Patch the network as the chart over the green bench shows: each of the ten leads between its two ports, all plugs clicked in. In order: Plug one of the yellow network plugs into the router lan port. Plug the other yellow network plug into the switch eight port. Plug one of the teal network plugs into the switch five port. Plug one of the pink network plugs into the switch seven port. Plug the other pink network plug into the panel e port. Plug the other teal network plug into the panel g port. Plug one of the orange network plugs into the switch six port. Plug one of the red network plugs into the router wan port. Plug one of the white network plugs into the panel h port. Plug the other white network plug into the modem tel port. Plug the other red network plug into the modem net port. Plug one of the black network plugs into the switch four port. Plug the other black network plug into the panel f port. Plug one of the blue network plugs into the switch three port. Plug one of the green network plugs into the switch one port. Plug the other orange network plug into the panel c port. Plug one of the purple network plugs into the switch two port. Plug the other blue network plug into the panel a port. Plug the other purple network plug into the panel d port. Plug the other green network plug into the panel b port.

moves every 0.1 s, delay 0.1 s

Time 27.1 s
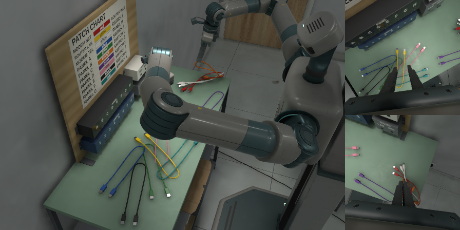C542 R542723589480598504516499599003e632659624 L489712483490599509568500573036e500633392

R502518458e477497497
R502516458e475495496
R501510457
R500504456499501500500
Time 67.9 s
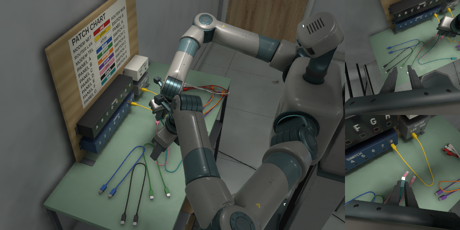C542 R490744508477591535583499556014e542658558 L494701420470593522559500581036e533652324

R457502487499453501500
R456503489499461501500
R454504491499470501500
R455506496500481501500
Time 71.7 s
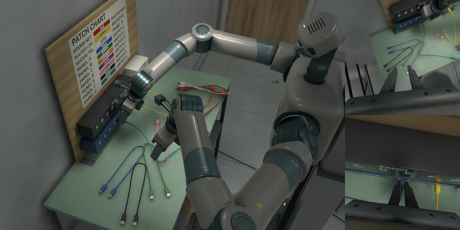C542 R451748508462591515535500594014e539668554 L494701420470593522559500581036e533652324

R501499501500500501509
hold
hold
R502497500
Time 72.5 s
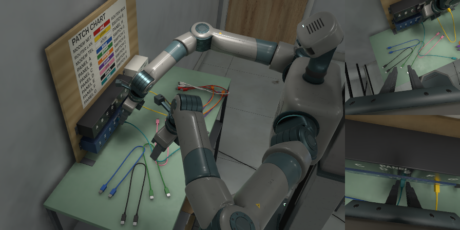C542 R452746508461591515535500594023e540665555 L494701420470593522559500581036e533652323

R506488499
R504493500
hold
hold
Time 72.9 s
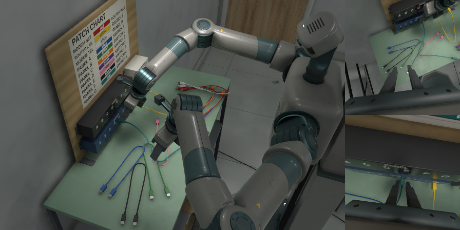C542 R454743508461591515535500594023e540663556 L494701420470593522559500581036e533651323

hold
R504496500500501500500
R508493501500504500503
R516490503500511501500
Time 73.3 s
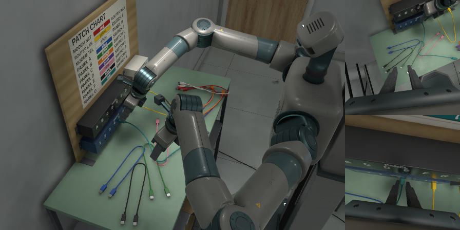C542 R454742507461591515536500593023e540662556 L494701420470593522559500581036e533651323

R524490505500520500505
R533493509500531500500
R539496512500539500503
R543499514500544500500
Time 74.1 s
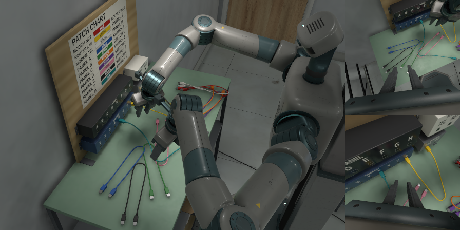C542 R477741514484591538593501537036e540658553 L494701420470593522559500581036e533651323

R541514517500540499500
R533520517501531499500
R524523516501521499500
R514522512500512500500
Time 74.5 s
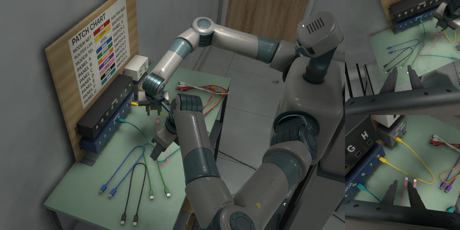C542 R488746519500591542600500500036e540662555 L494701420470593522559500581036e533651323

R507516509
R503509506500502500500
hold
hold
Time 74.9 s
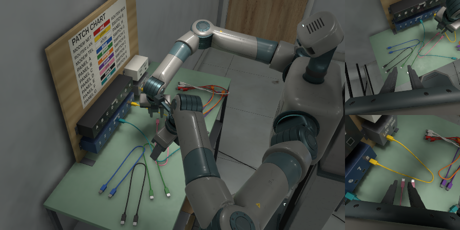C542 R490751521502591542600500495036e540665557 L494701420470593522559500581036e533651323

hold
hold
R502503497500500500497
R503507494500500500496
R504515493
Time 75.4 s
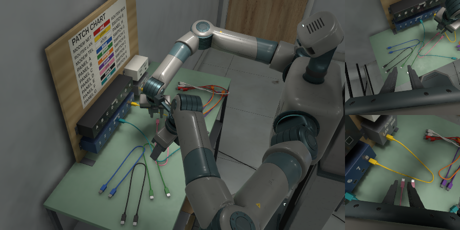C542 R490752520502591542600500495032e540666556 L494701420470593522559500581036e533651323

R504520494
R503522500
R503522504
R502517507500500501500
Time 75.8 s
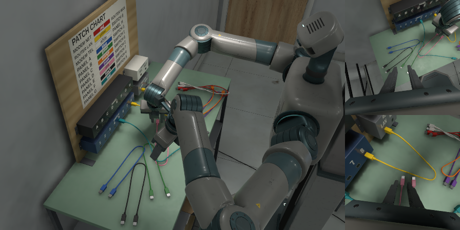C542 R491759519502591542600500495032e539670555 L494701420470593522559500581036e533651323

R502512506
hold
hold
hold
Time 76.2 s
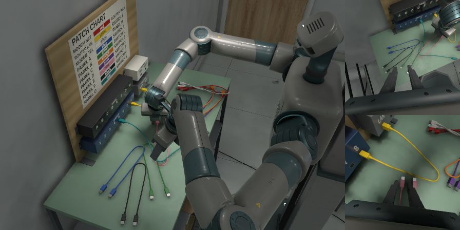C542 R491762521502591542600500495032e539672556 L494701420470593522559500581036e533651323

R501499501500500500468
hold
hold
hold
hold
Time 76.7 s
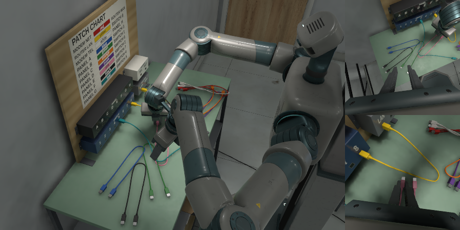C542 R491762521502591542600500495014e539672556 L494701420470593522559500581036e533651323

hold
R501495498
R501490496e499492495
R501480491
R501472487
R500464484
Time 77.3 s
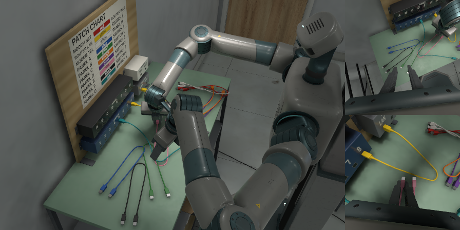C542 R491757519502591542600500495014e539668554 L494701420470593522559500581036e533652324

R500462484500499500500
R498465487500493500500
R496470491500484500500
R493479498499473500500
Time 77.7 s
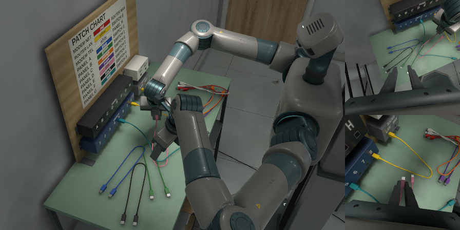C542 R490746514499591542600500502014e539661552 L494701419470593522559500581036e533652324

R490486504499463500500
R488491508499457500500
R488493508500454500500
R487494509500453500500
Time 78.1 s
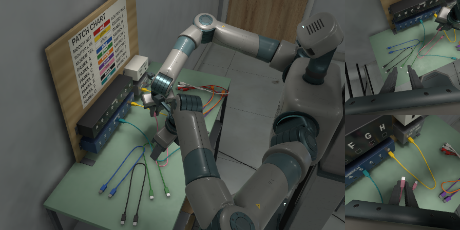C542 R486743516481591537590500544014e543657560 L494701420470593522559500581036e533652324

R486494509500452500500
R484494511499454500500
R482495512499457500500
R477499514500465500500
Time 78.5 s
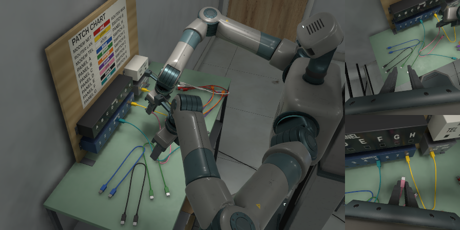C542 R481741519466591523556500583014e549656572 L494701420470593522559500581036e533652323

R472504514500475500500e508506516
R469509514500485500500e500510504
R468513513
R472515511
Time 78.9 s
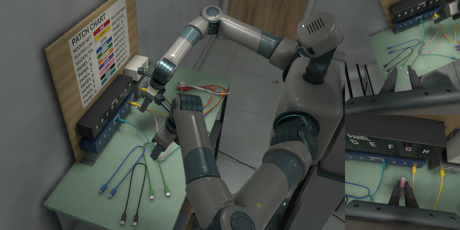C542 R471744523463592514536500593014e551659575 L494701419470593522559500581036e533652323

R478514509
R485511506
R491507504
hold
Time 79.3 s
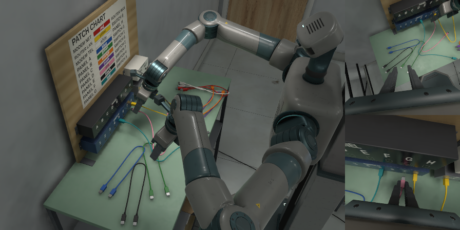C542 R465748525462592514535500594014e549663574 L494701420470593522559500581036e533652323

R499501502500500501500
hold
hold
hold
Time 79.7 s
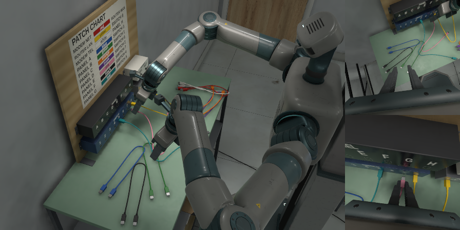C542 R464749526462591514535500594014e549663574 L494701420470593522559500581036e533652323

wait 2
R499499501
R496498502
R494498503
R492498503
R493499503
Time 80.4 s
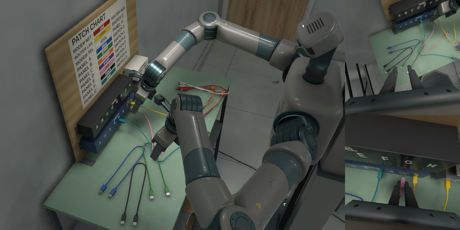C542 R463748526462591514535500594014e549664573 L494701420470593522559500581036e533652323

R494499503
hold
R498499502
hold
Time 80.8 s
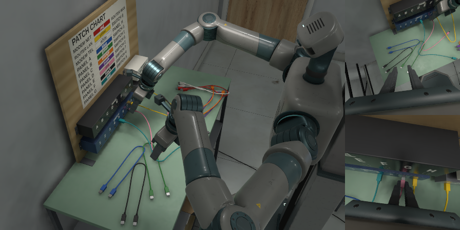C542 R461748527462591514535500594014e548664573 L494700420470593522559500581036e533652323

hold
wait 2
R498499502
R496499502
R493499503
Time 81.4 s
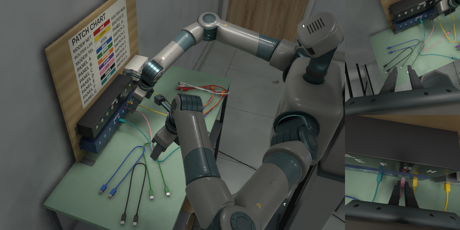C542 R461748527462591514535500594014e548664573 L494701420470593522559500581036e533652323

R491499504
R491500504
R490500504
hold
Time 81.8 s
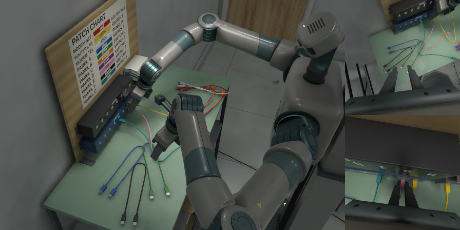C542 R460748528463592514536500593014e547665572 L494700419470593522559500581036e533652323

hold
hold
hold
R498500502
R500500501
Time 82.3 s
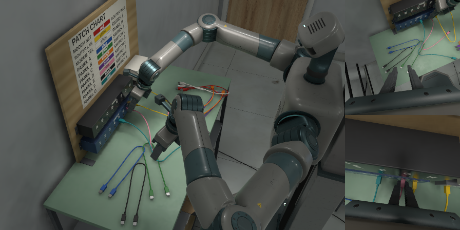C542 R459748528463592514536500593014e547665571 L494700420470593522559500581036e533652324

R501500501
R501500500500500501510
R501499500500500501509
hold
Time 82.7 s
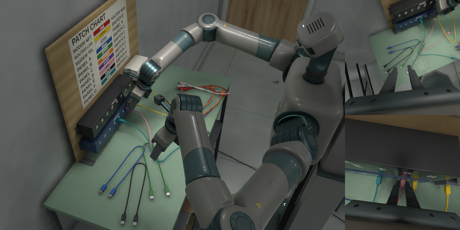C542 R459748528462591514536500593023e547665572 L494701420470593522559500581036e533652323

hold
R503498501
R504494500
R506489499
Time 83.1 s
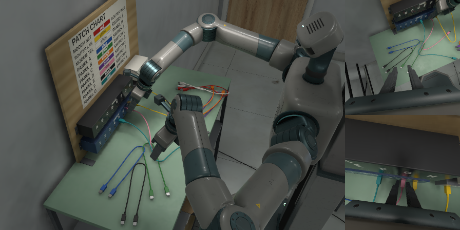C542 R459748528461591514535500594023e548664572 L494701420470593522559500581036e533652323

R507484498
R508483498
R507487498
hold
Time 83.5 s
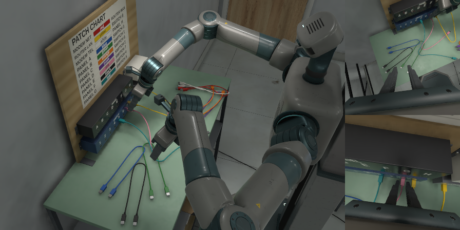C542 R461743527461591514535500594023e549661573 L494701420470593522559500581036e533652323

hold
hold
hold
R504496500500501500500
R508493499500504499503
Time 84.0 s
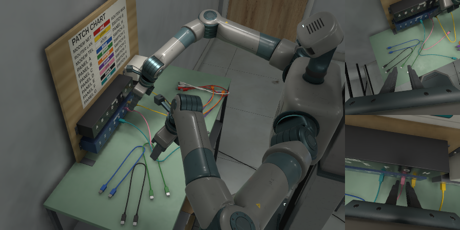C542 R462743527462591514536500593023e549661573 L494701420470593522559500581036e533652323

R517490496499511498500
R526489493498520496500
R536492491496531494500
R543497489495539493504
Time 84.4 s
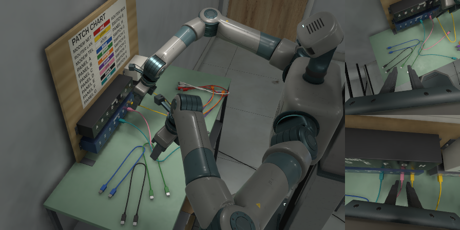C542 R468740525468593519552501585026e548658571 L494701420470593522559500581036e533652323

R547500488494545493500
R549501488493547493503
R550502488492548494500e497499494
R550503488491548495500
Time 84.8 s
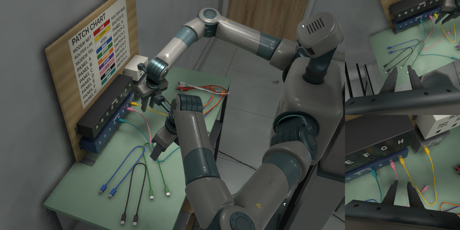C542 R483741520486596523587501549033e547657568 L494701419470593522559500581036e533652323

R550505488490546496500
R549509489490544497503
R542516491492536498500
R533522494494528499500
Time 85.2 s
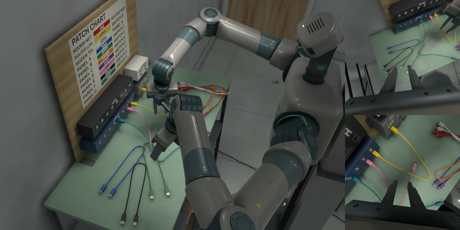C542 R498743516498599517600501502036e549658572 L494701420470593522559500581036e533652323

R521521497496517499500
R512516500
R506510501
hold
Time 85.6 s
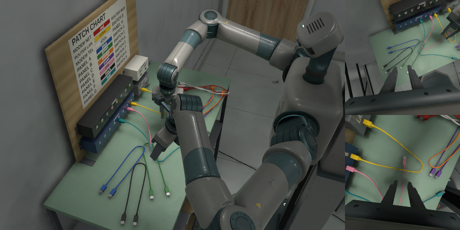C542 R503749516501599514599500487036e549662575 L494701420470593522559500581036e533652323

hold
R501500501
hold
hold
R501504499500500500494
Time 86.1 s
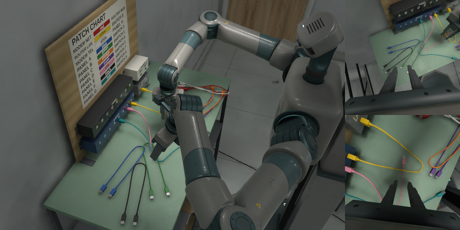C542 R503750516502599513599500487036e550663575 L494701420470593522559500581036e533652323

R502509496500501500485
R502518494
R502524493
R502527495
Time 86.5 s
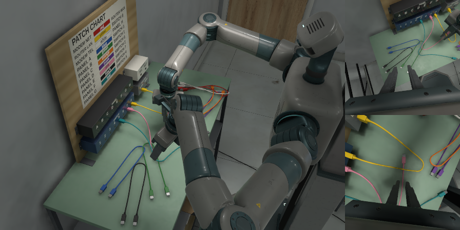C542 R503755514502599513599500486021e548666573 L494701420470593522559500581036e533652323

R502525498
R502519501
R502513501
hold
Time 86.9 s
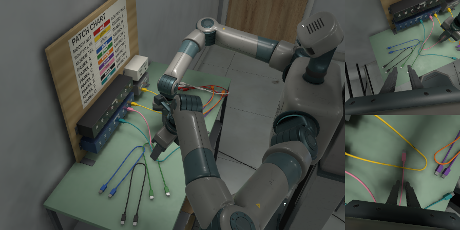C542 R504762514502599513599500486021e547671573 L494701420470593522559500581036e533652323

R501503501
hold
hold
R501499501500500500479
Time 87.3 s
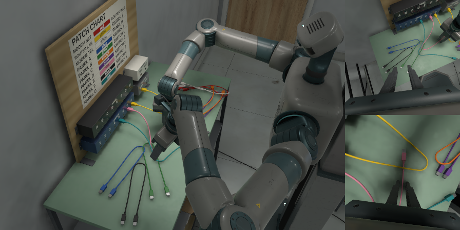C542 R504763514502599513599500486021e547671573 L494701420470593522559500581036e533652323

hold
hold
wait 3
R501497500
R501494499
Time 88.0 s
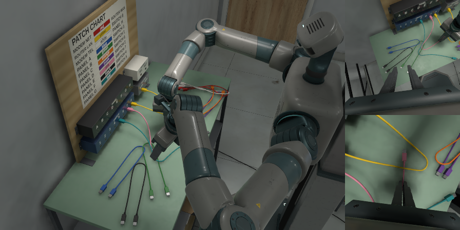C542 R504763514502599513599500486004e547671573 L494701420470593522559500581036e533652323

R501491495
R500489490e495492490
R499491480
R497494472
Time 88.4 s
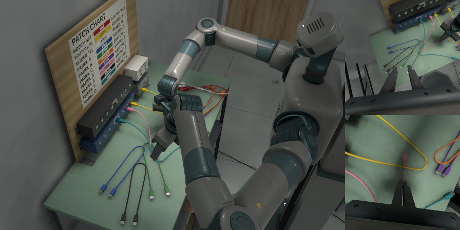C542 R503760512502599513599500486004e546669570 L494701420470593522559500581036e533652323

R497497466
R496498463
R497499462500500501500
R497499462
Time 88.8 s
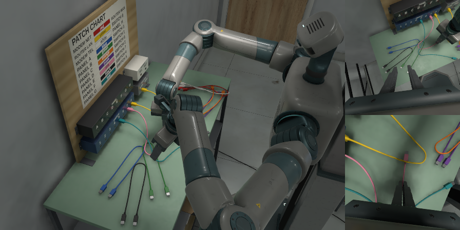C542 R502759501502599514599500486004e542669561 L494701419470593522559500581036e533652323

R497502466
R497505471
R499507480
R500507489
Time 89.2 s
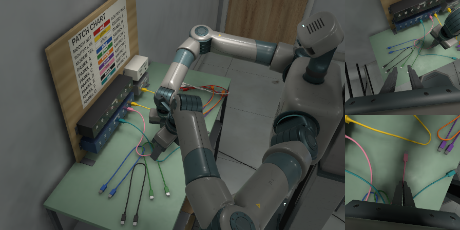C542 R500761490502599514599500486004e538671552 L494701419470593522559500581036e533651324

R501505496
hold
hold
hold
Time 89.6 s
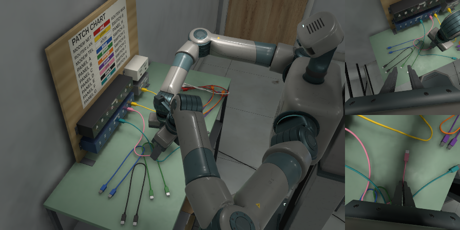C542 R500762488501599514599500486004e538672551 L494701420470593522559500581036e533651324

R501499500500500500518
hold
hold
hold
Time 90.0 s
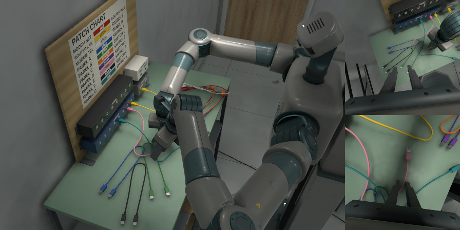C542 R500762488502599514599500486022e538672551 L494701420470593522559500581036e533651324

hold
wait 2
R501495500
R501489499500500500510
R501483500
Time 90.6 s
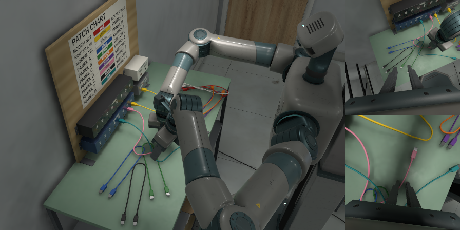C542 R500762488502599514599500486027e538671551 L494701420470593522559500581036e533651324

R501479501500500500518
R501477503
R502477504500500500510
R502480505
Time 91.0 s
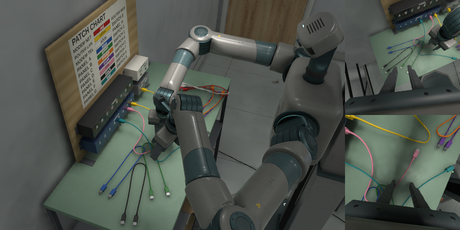C542 R500755488502599514599500486060e538667552 L494701420470593522559500581036e533651324

R502484504
R501489503
hold
hold
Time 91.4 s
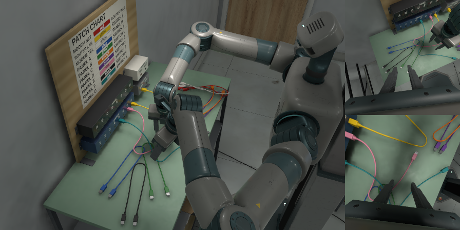C542 R500751489502599514599500486060e539665553 L494701420470593522559500581036e533651324

hold
hold
R503494504502502500497
R504489508504505500490
R508482516508510499500
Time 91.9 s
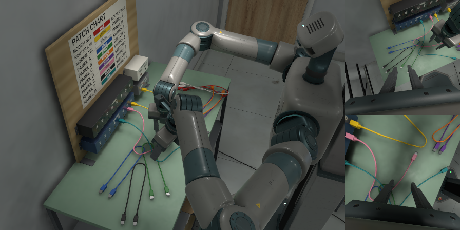C542 R500750490502599515599500485050e539664553 L494701420470593522559500581036e533651324

R512478526512515498491
R517479538515519496500
R520484546517521495495e503483500
R521496548516519494500
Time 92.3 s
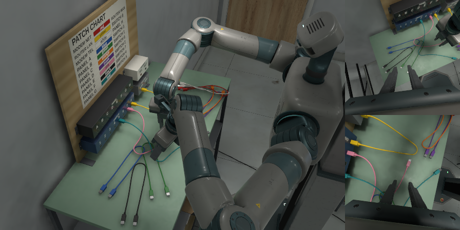C542 R504744498508596526595500469036e540658553 L494701419470593522559500581036e533651324

R520507544513516495500
R516516534508510496500
R513520524
R509518515502502499500
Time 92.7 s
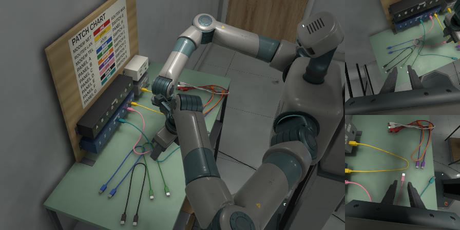C542 R510746511518591536589500454036e541659556 L494701420470593522559500581036e533652324

R506514509
hold
R502504502
R501501501
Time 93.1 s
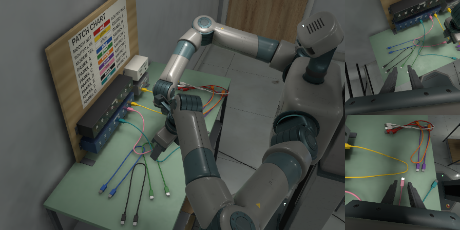C542 R512751514520591537588500453036e541661557 L494701420470593522559500581036e533652323

hold
hold
R501503499
R501508498500500500496
R501516497
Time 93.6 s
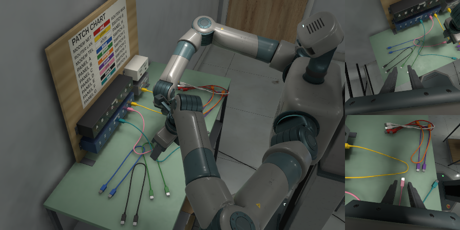C542 R512752514519591537588500453036e541662557 L494701420470593522559500581036e533652323

R501522498
R502523501
R503521505
R504516506
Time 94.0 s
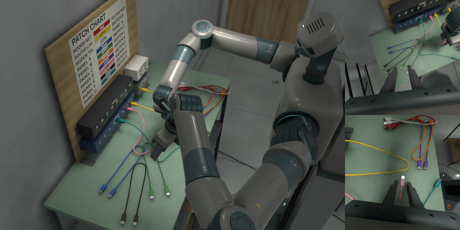C542 R512758514520591537588500453032e540667556 L494701420470593522559500581036e533652324

R504510505
R502505503
hold
hold
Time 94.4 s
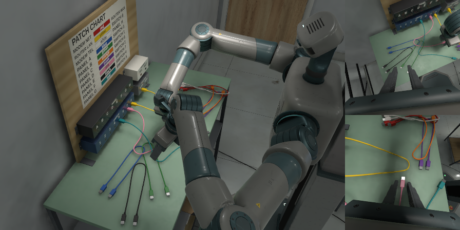C542 R512762515520591537588500453032e540668557 L494701420470593522559500581036e533652323

hold
R501499500500500500468
hold
hold
hold
